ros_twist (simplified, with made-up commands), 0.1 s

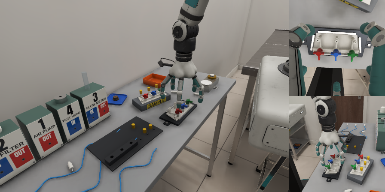R 406 -126 89, 0 0 -100, -85 -52 0, 137, tips 0 -75 147, 74 -24 147, 45 62 147, -46 62 147, -74 -24 147. Camera 191 502 452, 47 -74 -49, -86 -51 -5

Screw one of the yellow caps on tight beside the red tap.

twist: {linear: {x: 0.023, y: 0.072, z: 0.002}, angular: {x: 0.03, y: 0.01, z: 2.12}}
gripper: {position: 0.122}
thumb: {thumb_x: 0.000, thumb_y: 0.012, thumb_z: 0.001}
index: {index_x: -0.030, index_y: 0.015, index_z: 0.000}
middle: {middle_x: -0.019, middle_y: -0.030, middle_z: 0.000}
ring: {ring_x: 0.019, ring_y: -0.030, ring_z: 0.000}
little: {little_x: 0.030, little_y: 0.010, little_z: 0.000}
